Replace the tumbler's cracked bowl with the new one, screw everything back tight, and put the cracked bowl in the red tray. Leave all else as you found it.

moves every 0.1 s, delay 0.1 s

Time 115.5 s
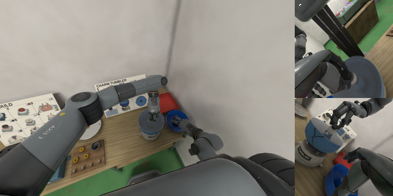C549 R549658322493594533451468581096t517487622i529606623m506607625r487540567e579603202 L504640335501600500494500600028t517475624i526430626m506432625r487460566e446569300 E486549

L498500501500482501500t501492498i500503498m500501498r500500497
L498500500500460501500t501491498i500505499r500500497
L497500500500446500500t502490498i499508499m500506499r500500497e440504496
L498500499500443500500r500500497
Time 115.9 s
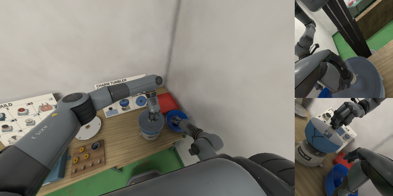C549 R549658322493594533451468581096t517487622i529606623m506607625r487540567e579602202 L504640335499600500468500595027t516473623i526429624m506430624r487460564e440570299 E486549

L499500499500443500500m500506499r500500497
L499501499500443500500r500500497e445493484
L499501500500448500500
L499501500500455499500r500499497
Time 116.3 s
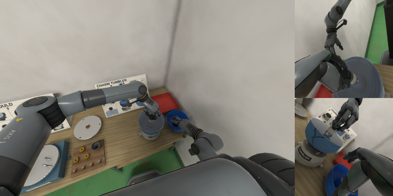C549 R549658322493594533451468581096t517487622i529606623m506607625r487540567e579603202 L504640335499600500405499531026t517473623i526430625m506431624r487460560e416569295 E486549

L499501500500459499500
L499501499500461500500e480499489
L500501499500462500500t501490498r500499499
L500501499500462499500
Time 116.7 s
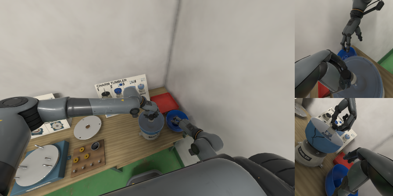C549 R549658322493594533451468581096t517487622i529606623m506607625r487540567e579602202 L504640335499600500404499472026t517473623i526430625m506432624r487459557e405565291 E486549

L501502499500456500500
L501502499501448501500
L501502500501444501500
L502502500501443500500
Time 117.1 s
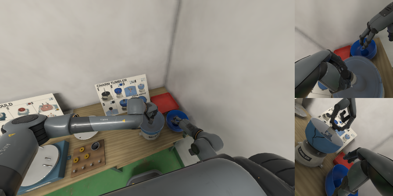C549 R549657322493594533451468581096t517487622i529606623m506607625r487540567e580602202 L504639334499600499443499418026t517474623i526430625m506432624r487458557e404580285 E486549

L502502501501443500500
L501502501501443501500e549528503
L501502501500455501500
L501502501500471501500t502490498i500504499m500503499r500499500
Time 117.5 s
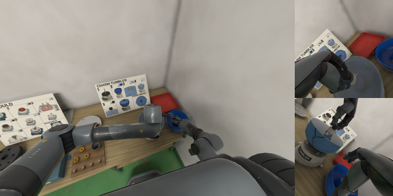C549 R549657322494594533451468581096t517487622i529606623m506607625r487540567e579603202 L505639335501600500512500401026t516474623i526431625m506432624r487458557e419595284 E486549

L501501500500486501500t501496499i500502499m500501499
L500502500500498501500t501500500i500499500m500499500r500501500
Lt501501500i500499500m500499500r500501500
L500501500t500502500i500498500m500498500
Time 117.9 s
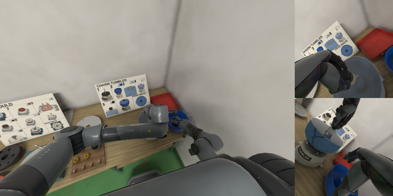C549 R549658322493594533451468581096t517487622i529606623m506607625r487540567e579603202 L505640334500600500537500407028t516475623i526431624m506432624r486457557e426598284 E486549

Lt500502500i500497500m500498500
Lt500504500i500496500m500496500
Lt500503500m500498500
L500500500500502500500m500498500r500501504
L500500500500519500500t501501500m500499501r500501505
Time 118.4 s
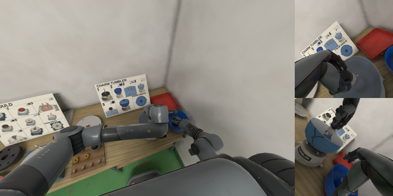C549 R549658322493594533451468581096t517487622i529606623m506607625r487540567e579602202 L505640334500600500536500407036t516479623i526426625m506428624r487458557e426598284 E486549

L499500500500541499500r500501505e460480501
L497499500500553499500r500500506
L497499500500556499500m500499500r500501505
L498499500500557499500e463464500
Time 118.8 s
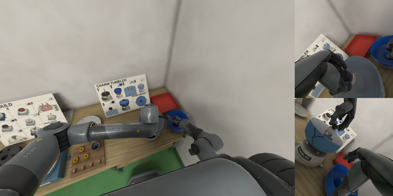C549 R549657322493594533451468581096t517487622i529606623m506607625r487540567e579602202 L504640334499600500487500401038t517480623i526426625m506427625r487459563e413591284 E486549

L499499500499557499500
L500498501499551498500
L500498502500544498500
L499498502500540498500
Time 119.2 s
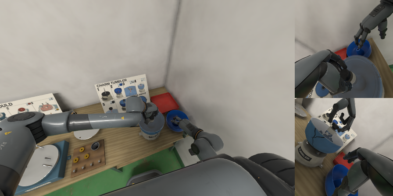C549 R549657322493594533451468581096t517487622i529606623m506607625r487540567e580602202 L504640334498600500425499434038t517480623i526426625m506426625r487460566e403575286 E486549

L499498502500537499500
L500498502500536499500
L501498501499537500500e517511507
L501498501499543500500
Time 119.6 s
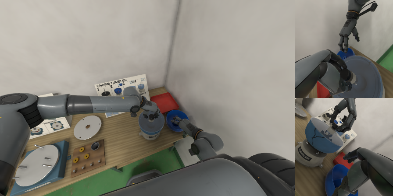C549 R549657322493594533451468581096t517487622i529606623m506607625r487540567e579602202 L504640335499600501400499492038t517480623i526426625m506426625r487460566e407562292 E486549

L500499500499550499500
L501499500499554499500
L502499500499556500500
L503499500500557500500e563493514
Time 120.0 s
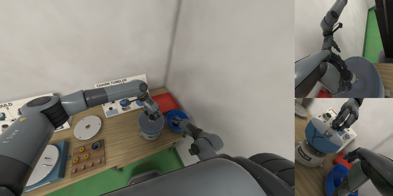C549 R549657322494594533451468581096t517487622i529606623m506607625r487540567e580602202 L504640335500600501419500558038t517480623i526425625m506426625r487460566e421570296 E486549

L502499500500557500500t500499500i500501500m500501500
L501499500500546500500t500494500i499506500m500507500
L501499499499530501500t500489500i499512500m500512500
L499499500500514501500t500497500i500501500m500501500
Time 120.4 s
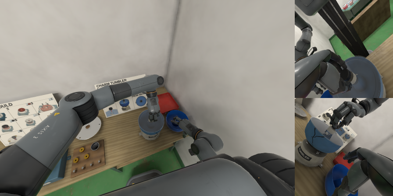C549 R549658322493594533451468581096t517487622i529606623m506607625r487540567e579603202 L504640335501600500483500599035t517479623i526427625m506428625r487460566e444569300 E486549

L498500501501502501500t500496499i500501499m500499499r500499498
L498500501500482501500t501491497i500503498m500501497r500500497e483498501
L498500501500459501500i500505499m500504498r500500497
R499500500 L497500500500446500500t502490498i499508499m500507499r500500497e441501497
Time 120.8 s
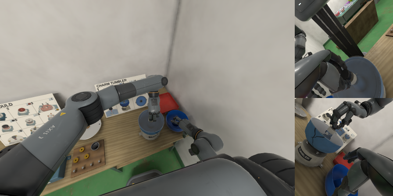C549 R549658322493594533451468581096t517487622i529606623m506607625r487540567e579602202 L504640335500600500485500599028t516474623i526429624m506430624r487460564e445569300 E486549

L497499499500443500500m500507499r500500497
L498500499500443500500r500500497e441496488
L498500499500443500500r500500497
L499500499500449499500m500505498e458481488
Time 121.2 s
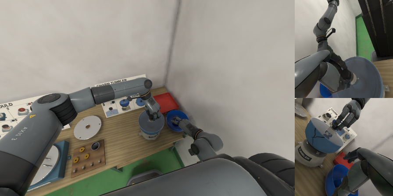C549 R549658322493594533451468581096t517487622i529606623m506607625r487540567e579603202 L504640335499600501419499558026t516473623i526429625m506431624r487460561e422568297 E486549

L499500499500459499500r500499498e474475493
R500500500 L499500500500465499500
L499500500500466499500e490472498
L499500499500469499500t501490497m500504499r500499499
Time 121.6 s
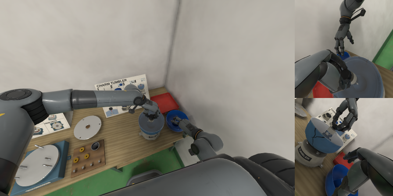C549 R549658322493594533451468581096t517487622i529606623m506607625r487540567e579603202 L504640335499600500400499497026t517473623i526430625m506432624r487459558e409559294 E486549

L500500499500471500500
L500501499500471500500
L501501498500466500500
L501501498500456500500
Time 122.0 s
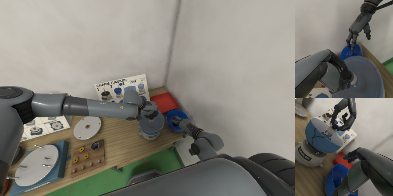C549 R549657322493594533451468581096t517487622i529606623m506607625r487540567e579602202 L504639334499600500411499455026t516474623i526430625m506432624r487458557e404558292 E486549

L501501499500447500500
L501501500501443500500
L502501500501443501500t503489498r500499499e535535503
L502501500500443501500
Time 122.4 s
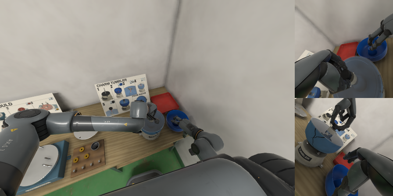C549 R549657322493594533451468581096t517487622i529606623m506607625r487540567e580602202 L504639334501600499464500407026t516474623i526430625m506432624r487458557e407578288 E486549

L502501501500450501500
L502501500500465502500e534517503
L502500500500480502500
L501500501500491501500
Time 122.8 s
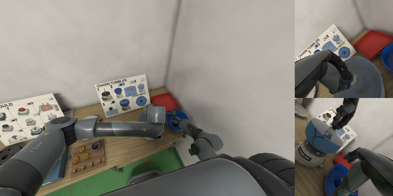C549 R549657322493594533451468581096t517487622i529606623m506607625r487540567e579602202 L504639335501600500532500405026t516475623i526431625m506433624r486457556e423590289 E486549

L501499501
L501498500
L501497501
L501498501
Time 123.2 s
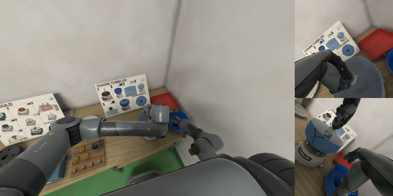C549 R549657322493594533451468581096t517487622i529606623m506607625r487540567e579602202 L505639334500600501540500408026t517475623i526431625m506433624r486457556e426590289 E486549

hold
hold
hold
hold
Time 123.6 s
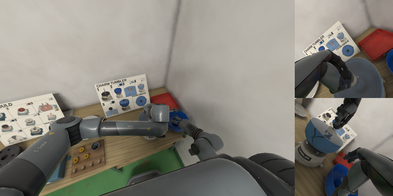C549 R549657322493594533451468581096t517487622i529606623m506607625r487540567e579602202 L505638335500600500540500408026t517474623i526430625m506433624r486457556e425590289 E486549

L498489499500501500500
L494479498500502500500
L480479493500506500500
L464487487499511500500e455489489
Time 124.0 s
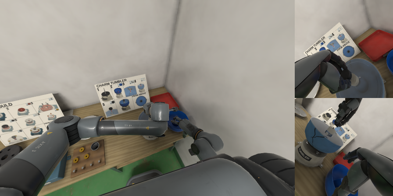C549 R549657322493594533451468581096t517487622i529606623m506607625r487540567e579602202 L504634334500600500538500408026t517474623i526430625m506433624r486457556e424589289 E486549

L453494482499514500500e442486480
L449499481500516500500e439484470
L448504481500516500500e440483461
L450509481500515500500e445481456
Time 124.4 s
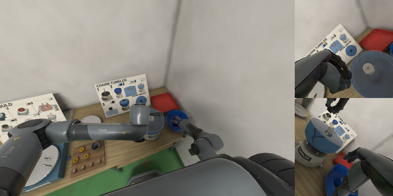C549 R549657322493594533451468581096t517487622i529606623m506607625r487540567e580602202 L486631328500600500520500402026t518474623i526430625m506433624r486457556e401584281 E486549

L456520483499514500500t501488497m500502500
L462531486499512500500
L473543490500508500500
L483550494500504500500
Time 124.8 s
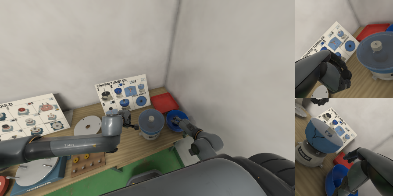C549 R549657322493594533451468581096t517487622i529606623m506607625r487540567e579602202 L467639321500600500499500400026t517474623i526430625m506432624r486457556e382578263 E486549

L492553497500502500500e504519491
L498554499e509522497
L500555500e513525498
L500554500e514526497
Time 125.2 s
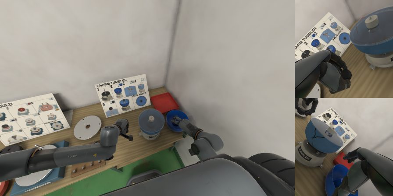C549 R549657322493594533451468581096t517487622i529606623m506607625r487540567e579602202 L462661319500600500494500400026t517473623i526430625m506432625r486457556e382585257 E486549

L500550500e515525497
L500544499e514522497
L500532500
L500521500
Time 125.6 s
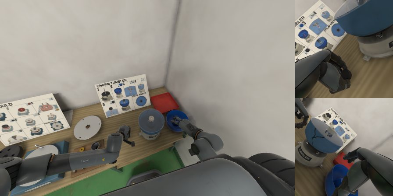C549 R549657322493594533451468581096t517487622i529606623m506607625r487540567e579602202 L462683319500600500494500400026t517473623i526430625m506432625r486457556e388595256 E486549

L500514500
L500510500
L500505500
hold
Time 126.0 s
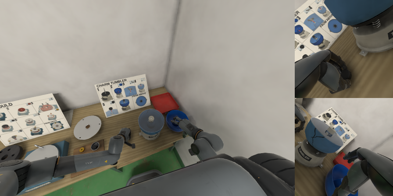C549 R549657322493594533451468581096t517487622i529606623m506607625r487540567e579602202 L462689319500600500494500400026t517473623i526430625m506432624r486457556e391599255 E486549

hold
Lt501492498i500505498
Lt500497500i500502500m500501500
Lt500501500i500499500m500499500
Lt500501500i500499500m500498500
Lt500502500i500498500m500498500
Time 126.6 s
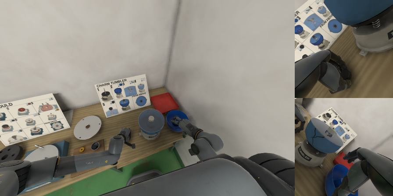C549 R549658322493594533451468581096t517487622i529606623m506607625r487540567e579602202 L462690319500600501495501400027t517474623i526429625m506432625r486457556e391599255 E486549

Lt500502500i500498500m500497500
Lt500506500i500495500m500494500r500501502
Lt500508500i501494500m500493500r500501505
Li500496500r500501505
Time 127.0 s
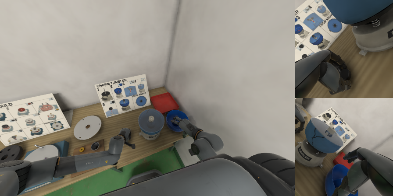C549 R549657322493594533451468581096t517487622i529606623m506607625r487540567e579602202 L462690319500600500495500400034t517477623i526426625m506427625r486457557e391599255 E486549

Lm500497500r500501505
Lr500501505
Lt500501500r500501504
L500498500r500501503
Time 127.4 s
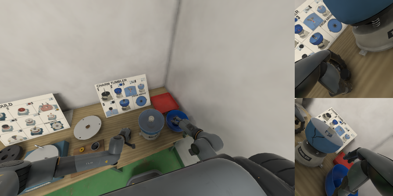C549 R549657322493594533451468581096t517487622i529606623m506607625r487540567e579602202 L462690319500600500495500400045t517484623i526422625m506422625r487459563e391599255 E486549

L500487500
L500475500
L501462500e487480505
L500453501e485475506
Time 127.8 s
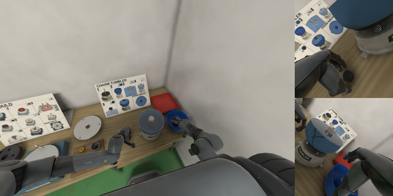C549 R549658322493594533451468581096t517487622i529606623m506607625r487540567e579602202 L462685319500600500495500400046t516484623i526422625m506422625r487460566e389597255 E486549

L500449501e485474504
L500448500e487475503
L500448500e488474504
L501448500
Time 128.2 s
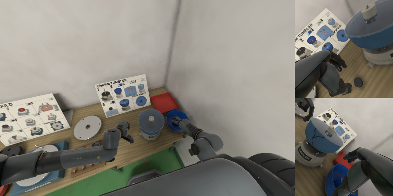C549 R549658322493594533451468581096t517487622i529606623m506607625r487540567e579602202 L462664319500600501495501400046t516484623i526422625m506422625r487460566e383587257 E486549

L502448501
L504448502501500500500
L513455505505500498500e499487508
L525464508510500496500e506499513
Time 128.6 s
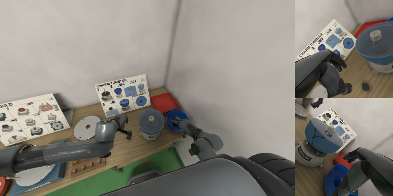C549 R549658322493594533451468581096t517487622i529606623m506607625r487540567e579602202 L463641319500600501495501400046t516484623i526422625m506422625r487460566e379577258 E486549

L535477511513500495500e515514518
L541489513514500495500e523523522
L546497516509500497500
L549500518502500499500
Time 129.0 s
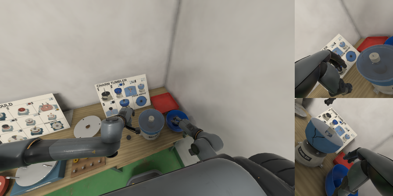C549 R549657322493594533451468581096t517487622i529606623m506607625r487540567e579602202 L476630324507598518496519402046t516484623i526422625m506422625r487460566e384581265 E486549

L548502519494500502500
L544505518488500505500e548502540
L538510515486501505500
L529516511488501504500
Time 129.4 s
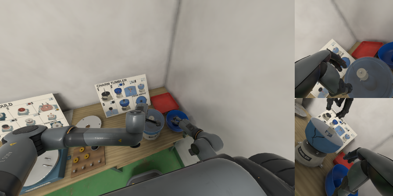C549 R549658322494594533451468581096t517487622i529606623m506607625r487540567e579602202 L496631332504599512495512401046t516484623i526422625m506422625r487460566e403587281 E486549

L516522506493500502500
L505524502
L500525499500500500500
L499521500
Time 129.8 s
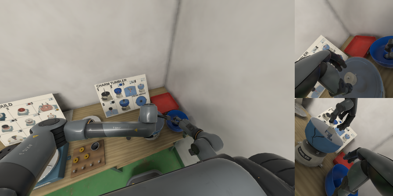C549 R549658322493594533451468581096t517487622i529606623m506607625r487540567e579602202 L504640334500600500495500400046t516484623i526422625m506422625r487460566e414589286 E486549

L500513500
L500504500e499498501
hold
Lt500497500i500503500m500503500
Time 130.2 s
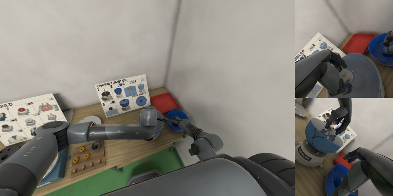C549 R549658322493594533451468581096t517487622i529606623m506607625r487540567e579602202 L505646334500600500495500400046t516484623i526422625m506422625r487460566e415591285 E486549

Lt500492500i499509500m500509500
L500500500t500488500i499512500m500512500
Lt500489500i499512500m500512500
Lt500492501i500501500m500505500
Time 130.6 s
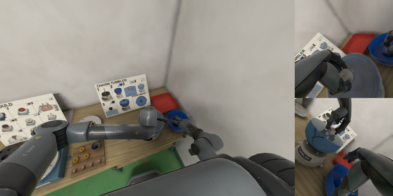C549 R549657322493594533451468581096t517487622i529606623m506607625r487540567e579602202 L504646334500600500495500400031t516477623i526429625m506430625r487460566e415590285 E486549

Lt501498499i500503499m500501499
Lt502493498i500505498m500502498r500500498
Lt502490497i499508498m500505498r500500497
Lt501492498i499506498m500504498
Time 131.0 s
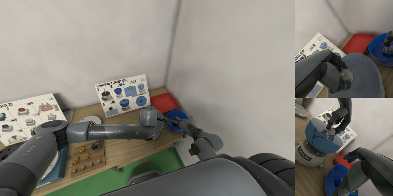C549 R549657322493594533451468581096t517487622i529606623m506607625r487540567e579602202 L504646334500600500495500400029t517476624i526431625m506432625r487460566e415590285 E486549

Lm500503499r500500497
Lr500500497
hold
Lr500500497
L500498499
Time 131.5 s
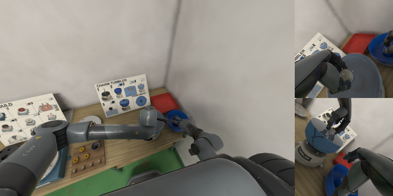C549 R549657322493594533451468581096t517487622i529606623m506607625r487540567e579602202 L504646334500600500495500400028t517476623i526431624m506433624r487460561e415590285 E486549

L500488499
L500476500t501492498r500499498
L498468500t501490498i499507499m500504499
L492467501
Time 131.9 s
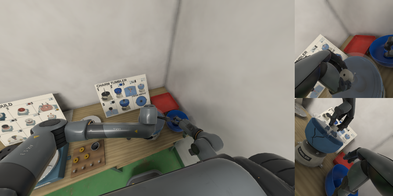C549 R549657322493594533451468581096t517487622i529606623m506607625r487540567e579602202 L504639334500600500494500400028t517476623i526431624m506433624r487459558e414589286 E486549

L476476503t501489498i499508499m500505499r500499499e478486496
L460487505t501488497m500505498e466487487
L449495506r500499499e459488479
L446499505t502487497r500499499e459488474
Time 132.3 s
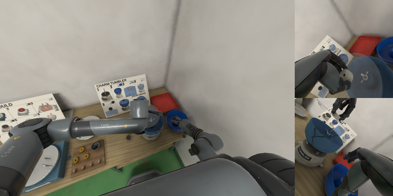C549 R549658322493594533451468581096t517487622i529606623m506607625r487540567e579602202 L492631336500600500494500400027t516476623i525431625m506433624r487458557e405584284 E486549

L447500505e462487472
L448500505e465485471
L448499506
L447500506
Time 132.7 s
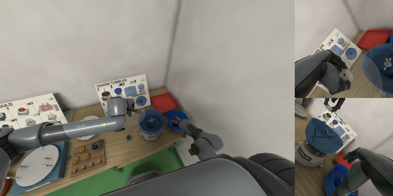C549 R549658322493594533451468581096t517487622i529606623m506607625r487540567e580602202 L472631338500600500494500400027t516476623i525431625m506433624r486457556e389578272 E486549

L447503506
L448509505
L454519505e486491476
L461530504e492499482
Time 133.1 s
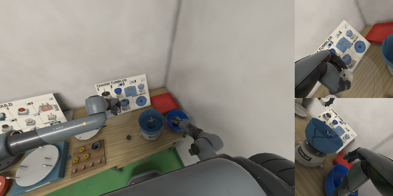C549 R549658322493594533451468581096t517487622i529606623m506607625r487540567e580602202 L447634341500600500494500400027t516476623i525431625m506433624r486457556e378572259 E486549

L472542503e498510488
L483548502
L493552501
L498553500
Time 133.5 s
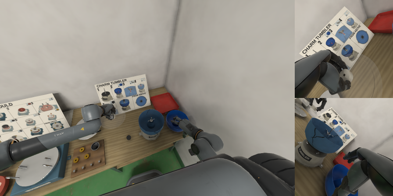C549 R549658322493594533451468581096t517487622i529606623m506607625r487540567e579602202 L437652342500600500494500400027t516476623i525431625m506433624r486457556e376576253 E486549

L501553499
L501552499e515529501
L501548499e515526502
L501541500e515523501
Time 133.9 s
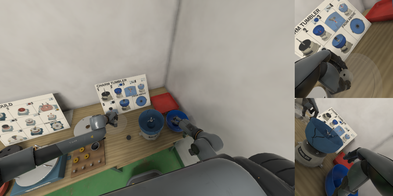C549 R549658322493594533451468581096t517487622i529606623m506607625r487540567e579602202 L436675342500600500494500400027t516476623i525431625m506433624r486457556e382588253 E486549

L501530499
L501519500
L501513500
L501509500
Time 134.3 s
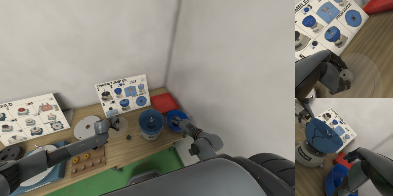C549 R549658322493594533451468581096t517487622i529606623m506607625r487540567e579602202 L436687342500600500494500400027t516476623i525431625m506433624r486457556e387596253 E486549

L500505500
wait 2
Lt502491498i500506498m500503499
Lt501497500i500502500m500501500
Lt500501500i500499500m500499500
Lt500501500i500499500m500499500
